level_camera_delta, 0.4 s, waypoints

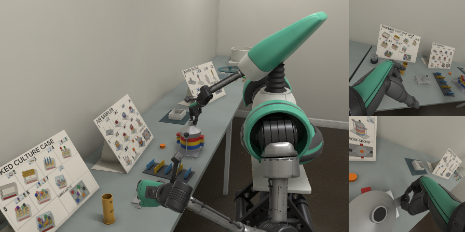R 105 696 1704, 0 100 1, -40 -1 91, 9, tips 16 30 124, 16 66 126, 7 43 64, -10 41 58, -22 41 52. L -63 586 877, 15 57 81, 98 1 -19, 68, tips 15 9 124, 15 -103 125, 6 -44 74, -10 -40 66, -21 -39 60. Base. Camera 828, 0 36 93, 100 1 0

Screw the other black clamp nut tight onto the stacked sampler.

R503504501499579500491t499506498i500490498m500501499r500502498l500501498 L500500500500500500499t500500500i500500500m500500500r500500500l500500500 B500500500
